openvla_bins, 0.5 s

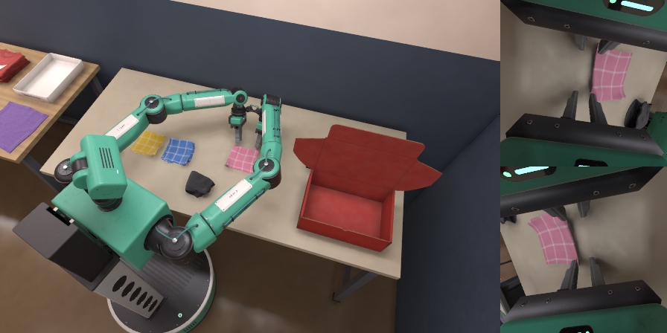R 37 -107 1459, -26 82 51, 24 -45 86, 22. L -55 -130 1472, -2 89 46, -25 44 -86, 22. Base. Camera 2019, 1 -54 -84

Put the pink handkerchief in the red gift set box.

128 121 119 133 129 128 51 129 121 119 132 131 126 51 128 128 128
